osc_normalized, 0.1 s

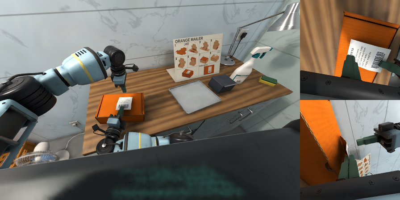R 443 99 116, 97 -24 -3, 3 -2 100, 0. L 550 82 155, 0 -1 -100, -100 8 0, 0. Base. Head -8 50. Camera 106 -11 573, 64 -9 -77, -14 -99 0

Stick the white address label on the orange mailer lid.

[0.003, -0.001, -0.034, 0.006, 0.020, -0.003, 1.00, 0.008, -0.001, -0.067, 0.000, 0.000, 0.000, 1.00, 0.000, 0.000, 0.000, 0.000, 0.000]
